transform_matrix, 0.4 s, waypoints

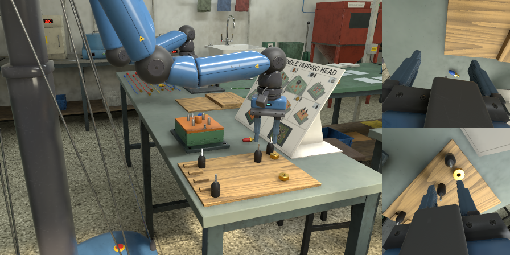R 541 -221 75, 0 0 -100, 88 -47 0, 40. L 431 361 115, 0 0 -100, 100 -2 0, 94. Base. Camera 126 -1031 415, 22 92 -33, 97 -23 0
right matrix: 0.473 0.881 -0.003 0.541 0.881 -0.473 0.003 -0.221 0.001 -0.004 -1.000 0.075; gripper: 0.040
left matrix: 0.018 1.000 -0.003 0.431 1.000 -0.018 0.001 0.361 0.001 -0.003 -1.000 0.115; gripper: 0.094
base: 0.000 0.000 0.000

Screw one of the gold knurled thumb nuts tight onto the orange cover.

right matrix: 0.368 0.930 -0.003 0.570 0.930 -0.368 0.002 -0.230 0.001 -0.004 -1.000 0.053
left matrix: 0.018 1.000 -0.003 0.432 1.000 -0.018 0.001 0.361 0.001 -0.003 -1.000 0.115
